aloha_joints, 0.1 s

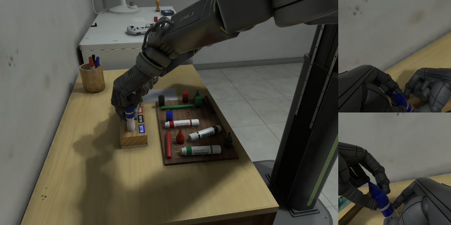R joints 36 5 -49 53 110 -26 -10, 575 118 827, -16 93 -34, 98 18 2, 6, tips 12 27 104, 13 53 105, 6 38 53, -9 36 47, -18 35 43. L joints 86 37 -113 99 40 -54 97, 574 122 868, 2 -14 -99, -99 -14 0, 15, tips 13 -26 104, 20 -54 105, 5 -54 105, -8 -34 55, -18 -33 49. Torso joints 737. Base. Camera 555 682 1195, -13 -83 -54, -99 16 -1
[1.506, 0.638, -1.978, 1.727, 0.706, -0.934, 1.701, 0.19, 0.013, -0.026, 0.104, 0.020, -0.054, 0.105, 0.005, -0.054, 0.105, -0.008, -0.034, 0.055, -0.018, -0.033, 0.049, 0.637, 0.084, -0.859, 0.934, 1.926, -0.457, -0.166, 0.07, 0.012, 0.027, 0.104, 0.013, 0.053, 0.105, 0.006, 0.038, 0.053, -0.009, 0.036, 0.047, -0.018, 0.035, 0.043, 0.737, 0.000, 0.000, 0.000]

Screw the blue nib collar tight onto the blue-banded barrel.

[1.635, 0.641, -2.151, 1.651, 0.965, -0.522, 1.071, 0.01, 0.014, -0.042, 0.100, 0.019, -0.046, 0.104, 0.005, -0.047, 0.102, -0.008, -0.034, 0.053, -0.018, -0.033, 0.048, 0.638, 0.087, -0.862, 0.938, 1.924, -0.456, -0.158, 0.00, 0.017, 0.062, 0.085, 0.020, 0.019, 0.086, 0.006, 0.038, 0.053, -0.009, 0.036, 0.046, -0.018, 0.035, 0.043, 0.735, 0.000, 0.000, 0.000]
